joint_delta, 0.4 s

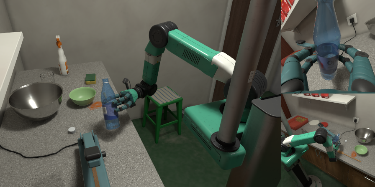R joints -28 67 104 91 92 -58, 347 437 143, -46 89 3, 81 43 -40, 55, tips 18 -37 146, 18 34 146, -18 34 146, -18 -36 146. Torso joints 934. Camera -466 581 710, 80 -28 -52, -33 -94 0

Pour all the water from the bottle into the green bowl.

R496500453634434710486t500516497i500476494m500476494r500525494
